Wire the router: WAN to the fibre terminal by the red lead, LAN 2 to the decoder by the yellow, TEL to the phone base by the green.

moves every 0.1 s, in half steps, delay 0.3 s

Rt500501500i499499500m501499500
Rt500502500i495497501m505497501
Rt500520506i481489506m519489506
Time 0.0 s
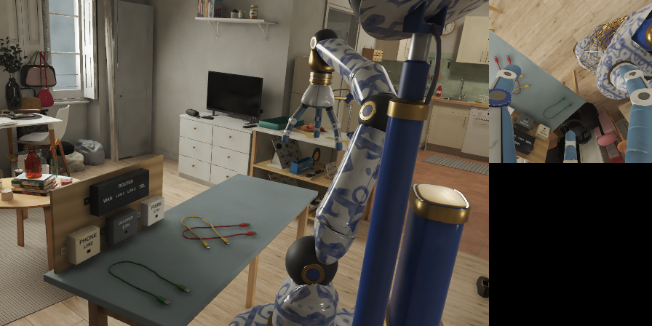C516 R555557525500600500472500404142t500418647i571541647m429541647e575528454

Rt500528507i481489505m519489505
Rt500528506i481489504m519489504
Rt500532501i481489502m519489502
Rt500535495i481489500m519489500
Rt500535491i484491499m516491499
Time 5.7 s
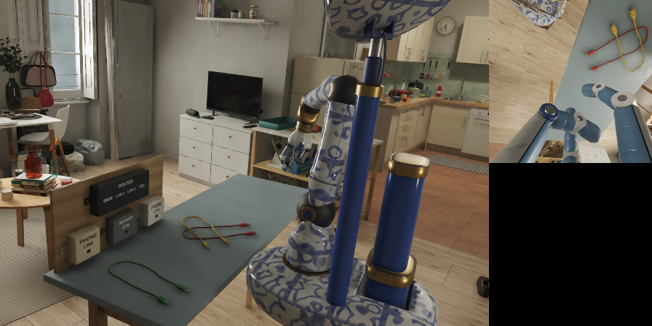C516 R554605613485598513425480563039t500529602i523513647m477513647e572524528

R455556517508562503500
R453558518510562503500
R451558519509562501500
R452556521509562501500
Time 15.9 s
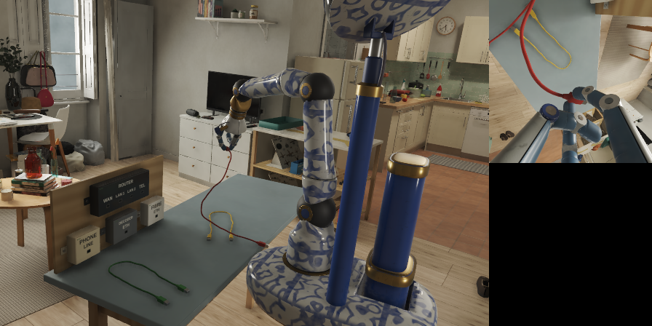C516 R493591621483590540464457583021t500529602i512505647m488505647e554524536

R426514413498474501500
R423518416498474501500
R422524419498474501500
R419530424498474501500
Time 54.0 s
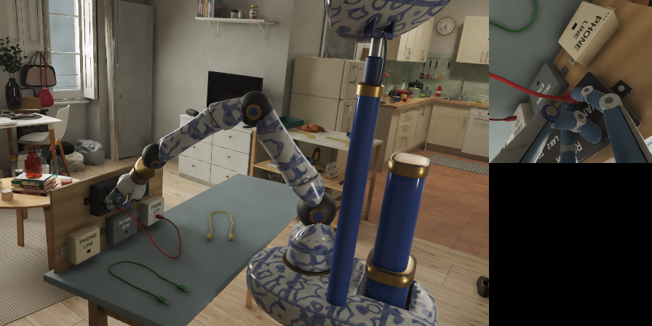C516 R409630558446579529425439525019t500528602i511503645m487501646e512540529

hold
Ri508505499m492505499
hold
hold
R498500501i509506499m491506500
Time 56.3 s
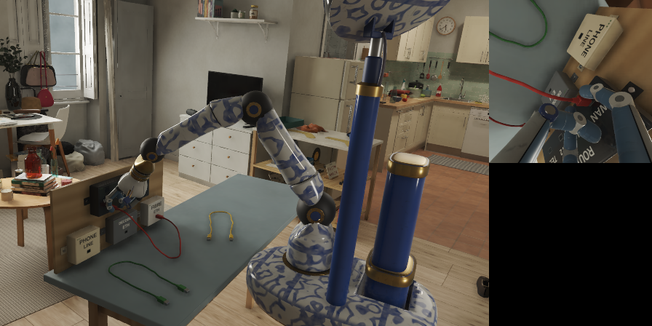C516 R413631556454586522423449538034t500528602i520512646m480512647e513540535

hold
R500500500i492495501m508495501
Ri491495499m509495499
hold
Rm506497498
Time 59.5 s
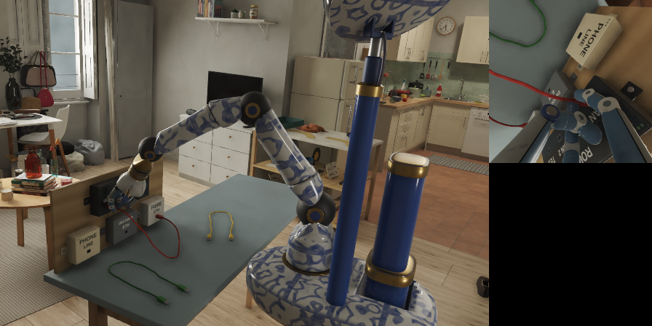C516 R412630556455587522422450538021t500528601i510510649m490509650e512540535

Rt500500502i505511500m494509500
Rt500500502i510509502m490508502
Ri509505502m493505501
Ri507502501m494502500
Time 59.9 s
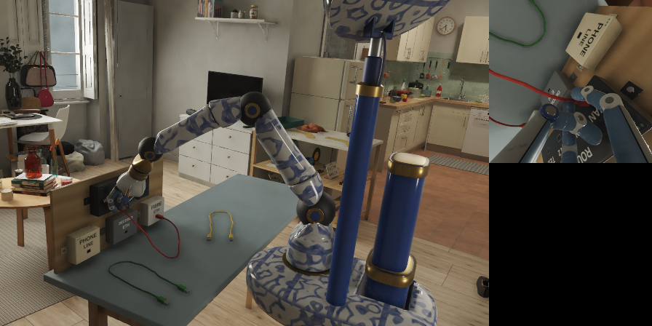C516 R412630556455587522422450538019t500528600i512503646m488504646e512540535

hold
hold
hold
hold
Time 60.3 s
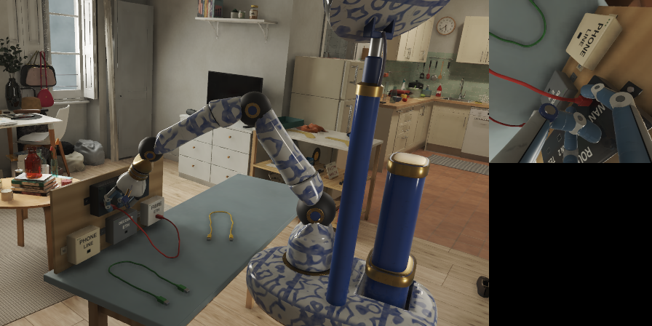C516 R412630556455587522422450538036t500528602i521513647m479513647e512540535

R509476496
R521452492
R532432494500494500500
R541428506499484498500
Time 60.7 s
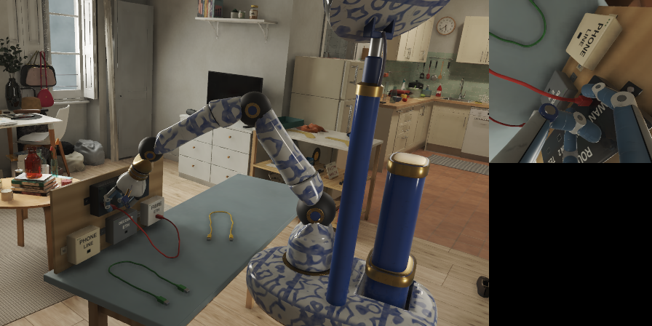C516 R412630556455587522422450538038t500528603i523513647m477513647e512540535

R556450534499466498500
R571476556497448497500
R576492569497438497500
R577494571499436496500
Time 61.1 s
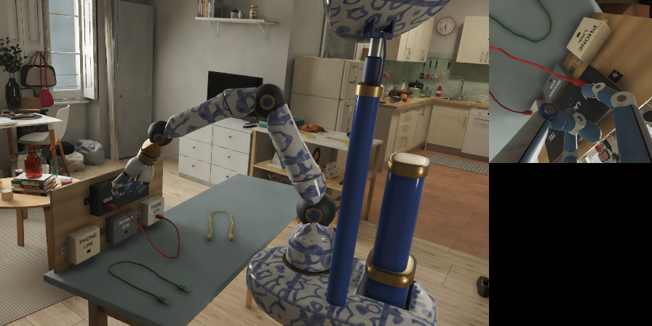C516 R420617556453587518419450531038t500528602i523513647m477513647e522534535

R574498570499436498500
R574500570499436498500
R574506570499436498500
R573514568499436496500
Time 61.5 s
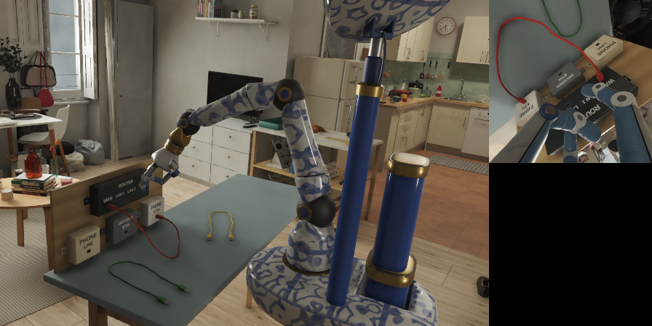C516 R434615567452588500412452499038t500528603i523513647m477513647e536530547

R572524569499436496500
R572536569501436497500
R568550566501438497500
R567562562501442497500
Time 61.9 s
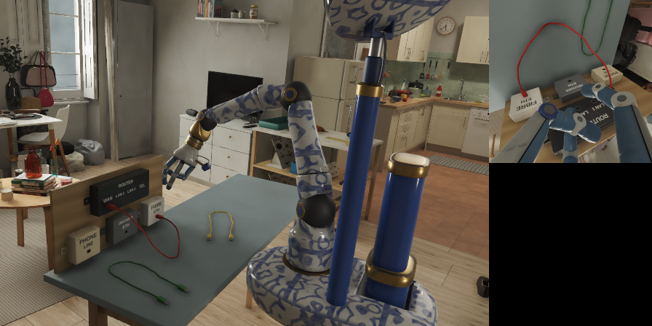C516 R451617582460589477423454455038t500528602i523513647m477513647e543533560

R560576556501446497500
R553586548504452499500
R548592541504458499500e498560561
R544594537502460499500
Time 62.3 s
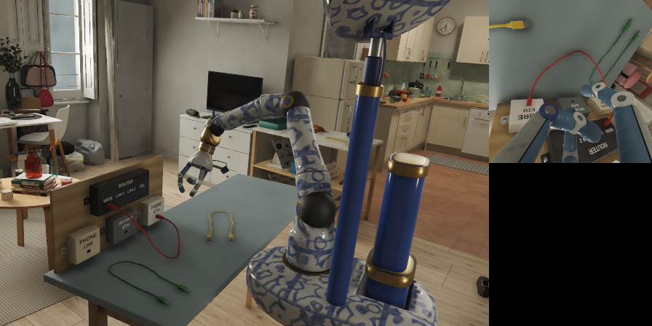C516 R464626593472589464446455429038t500528602i523513647m477513647e545541575

R540592536502464499500
R536586531504466499500
R529568525504472499500
R522550517504480499500
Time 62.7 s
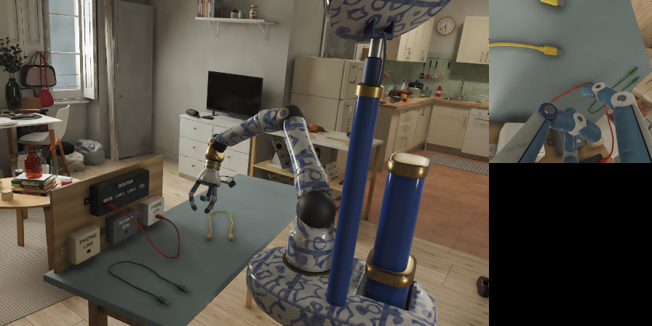C516 R476647604487590458475456414038t500528602i523513647m477513647e545554589

R512526510502490499500
R505508502
hold
hold
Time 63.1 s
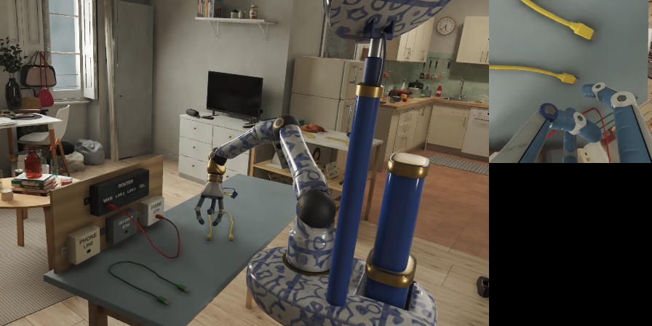C516 R482661608495590457490457410038t500528602i523513647m477513647e543564595

hold
hold
R504524499500496500500
R506548498502492499500
R504554499
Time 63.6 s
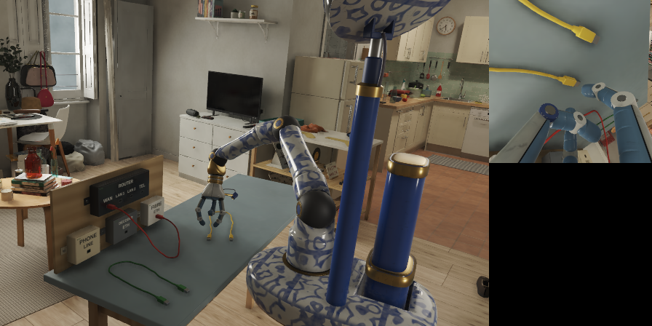C516 R483661609496590458491457410038t500528603i523513647m477513647e543564596

R501542497
R502524499
hold
R500502500
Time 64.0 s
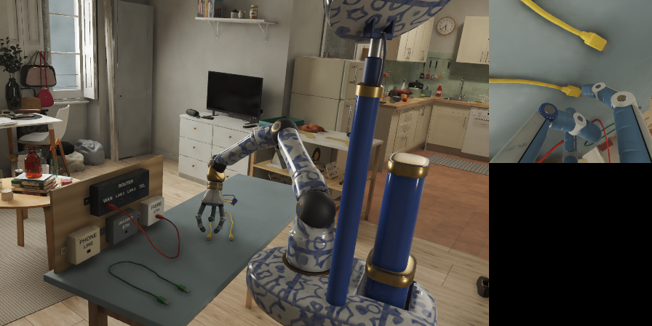C516 R483668608497591458494458410038t500528602i523513647m477513647e541568597

R500500500
Ri491495500m508496500
Ri492495501m508496501
Ri491495500m508495501
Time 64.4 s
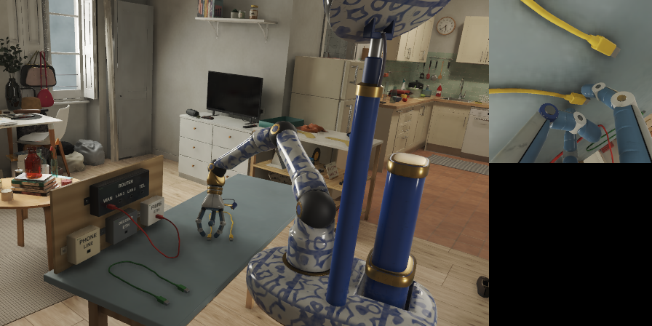C516 R483672608497591458494458409038t500528602i523513647m477513647e541570598

Ri492496499m508495499
Rm506496499
Ri496497499m506497499
Ri493496498m509496498
